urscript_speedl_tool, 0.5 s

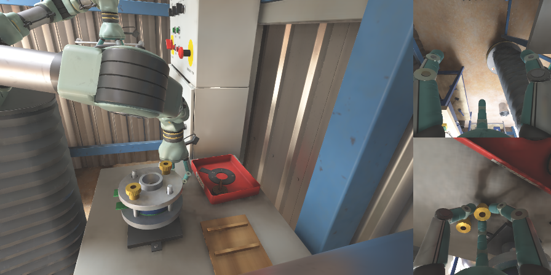R -83 434 574, 0 100 0, 27 0 -96, 29, tips 0 -22 147, 19 12 147, -19 12 146. L -372 133 954, 0 100 0, 71 0 -71, 142, tips 0 82 147, 71 -41 147, -71 -41 147. Base. Camera 462, 2 43 90, 100 -5 0

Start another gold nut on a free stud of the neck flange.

speedl(in_tool([0.000, -0.001, -0.012, 0.00, 0.00, 0.00]), a=5) # right
rq_move(236) # right
set_thumb([0.000, 0.023, -0.012]) # right
set_index([-0.031, -0.017, -0.019]) # right
set_middle([0.029, -0.018, -0.019]) # right
speedl(in_tool([0.000, 0.000, 0.000, 0.00, 0.00, 0.00]), a=5) # left
rq_move(0) # left
set_thumb([0.000, 0.000, 0.000]) # left
set_index([0.000, 0.000, 0.000]) # left
set_middle([0.000, 0.000, 0.000]) # left
set_base([0.000, 0.000, 0.000])
